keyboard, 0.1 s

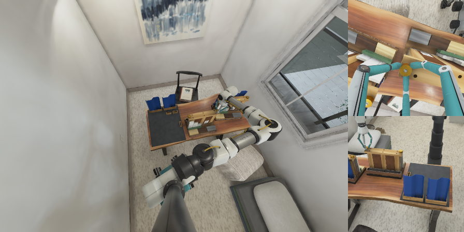R 431 1005 561, 0 100 0, -100 0 2, 24, tips 0 -19 199, 16 8 198, -16 9 198. Base. Camera 2013, -1 89 45, 100 1 0

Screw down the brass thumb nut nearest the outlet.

> e13 x15
